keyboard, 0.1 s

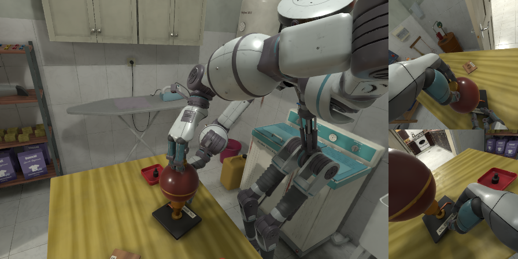R 11 605 609, 5 65 -76, -95 26 16, 12, tips 21 35 153, 23 80 154, 9 54 93. L -10 389 548, 0 100 0, 31 0 95, 29, tips 22 -31 153, 30 -80 155, 6 -81 154. Camera 639, 4 45 89, 100 -9 0

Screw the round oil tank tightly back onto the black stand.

R> z17 L> x17 thumb -1 6 2 index 0 -4 2 middle 1 -2 0
